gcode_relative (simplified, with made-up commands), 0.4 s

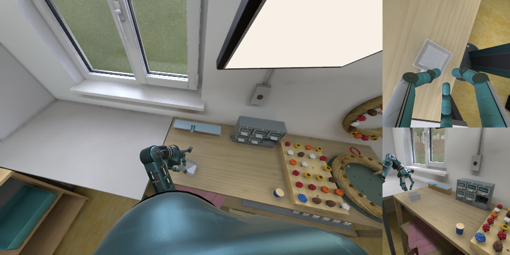R 370 -71 92, -25 -28 -93, -76 65 0, 28, tips 0 -22 153, 19 11 153, -20 11 153. Base. Camera 101 -25 772, 59 -21 -78, -33 -94 0

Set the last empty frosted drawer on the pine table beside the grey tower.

G91 G1 X-4.3 Y-5.8 Z-28.3 A0.0 B0.0 C0.0 S28.6
